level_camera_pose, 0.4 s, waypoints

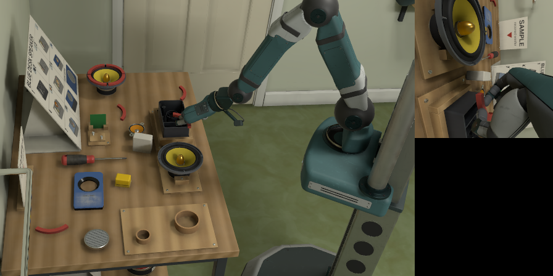R 56 1182 1496, -26 78 56, -89 3 -45, 1, tips 18 36 106, 18 58 108, 6 45 64. Base. Camera 1278, 7 64 77, 99 -10 0
R514795624474578556411503455001t500500500i500500500m500500500 B500500500

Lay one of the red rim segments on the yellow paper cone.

R521796601464578551421504439000t500503499i501497498m500499502
